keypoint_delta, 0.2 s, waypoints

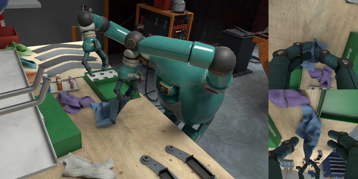R -139 468 956, 27 90 -34, 73 3 68, 60, tips 0 -39 146, 12 38 147, -12 37 147. L -5 489 761, -11 99 -4, -78 -11 -61, 0, tips 0 7 143, 12 -10 145, -12 -10 144. Base. Camera 654, 4 51 86, 100 -7 0

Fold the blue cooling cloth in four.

R485509519515480471529476469t500500500i500501500m500500500 L521442494475493489481499495t500494497i500505498m500504499 B500500500
